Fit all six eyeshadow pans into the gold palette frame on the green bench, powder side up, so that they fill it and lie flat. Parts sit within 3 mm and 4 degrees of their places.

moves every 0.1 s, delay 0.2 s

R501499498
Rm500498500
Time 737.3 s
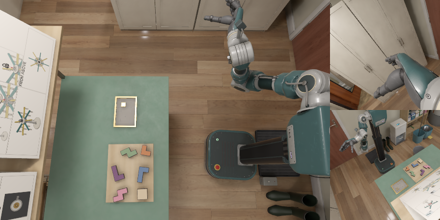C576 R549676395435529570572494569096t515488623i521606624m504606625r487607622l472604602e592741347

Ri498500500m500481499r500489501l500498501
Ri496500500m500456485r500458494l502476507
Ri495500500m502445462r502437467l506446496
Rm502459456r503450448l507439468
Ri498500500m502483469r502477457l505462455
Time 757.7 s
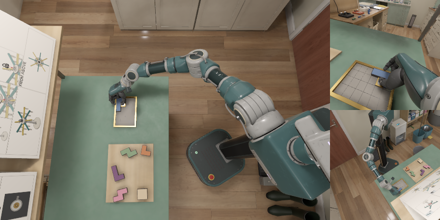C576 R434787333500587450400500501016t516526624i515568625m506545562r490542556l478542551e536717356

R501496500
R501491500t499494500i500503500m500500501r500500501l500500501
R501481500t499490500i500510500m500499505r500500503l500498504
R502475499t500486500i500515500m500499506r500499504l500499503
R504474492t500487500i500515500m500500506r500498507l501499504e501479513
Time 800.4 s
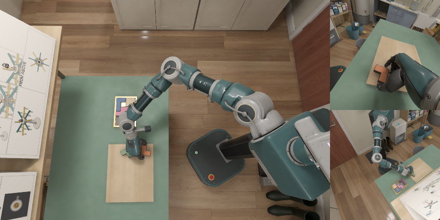C576 R471787269535593494484500401037t515511625i515583626m506543574r490540566l478540559e510706343

Rt500503500i500495500
Rt500504500i500495500
Ri500499500
Ri500496499r500500499
Rt501507499i501492499m500500497r500500497l501500498
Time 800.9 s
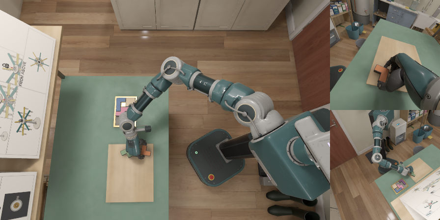C576 R471787269535593494484500401031t515514625i515578626m506543574r490540566l478540559e510706343

R502497499t501508499i501491499
R502493499t501509499i501491499m500500497r500500497l501500497e498494501
R501487500i500491499m500500497r500500497
R501482500m500500497r500500497l500500498
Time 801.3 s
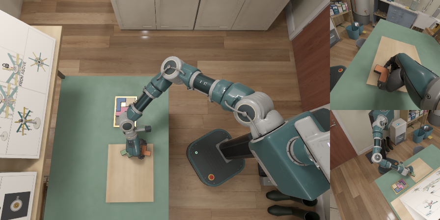C576 R471787269535593494484500401030t515515624i515577625m506544571r490540564l479540557e510705343

R502482499m500500497r500500497l500500498
R502486500
R501492500t500509499i501491499m500500497r500501497l500501498
R501496499
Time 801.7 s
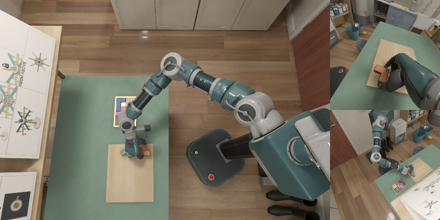C576 R471781269535594494484500401030t515515624i515577625m506544568r490540560l479540555e510701345

Rm500500497r500501498l500501498
hold
Rm500501498r499501498l500501498
R500498501500502500500
R498497504500504500500
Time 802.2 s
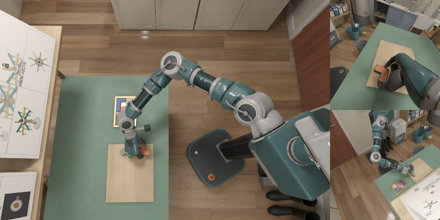C576 R471779269535594494484500401030t515515624i515577625m506544564r490541557l478541552e510701346

R494496509500508500500
R491497515500513500500
R488498519500517500500
R487499520500518500500
